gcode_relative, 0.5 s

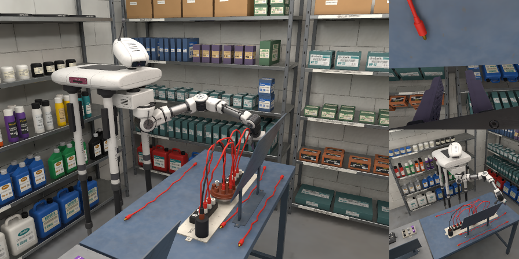R 810 319 128, -4 49 -87, -98 -19 -7, 32. Base. Camera 1328 -1437 835, -45 84 -31, 88 47 -1

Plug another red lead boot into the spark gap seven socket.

G91 G1 X51.0 Y-6.6 Z-61.8 A4.0 B4.9 C-5.0 S32.4
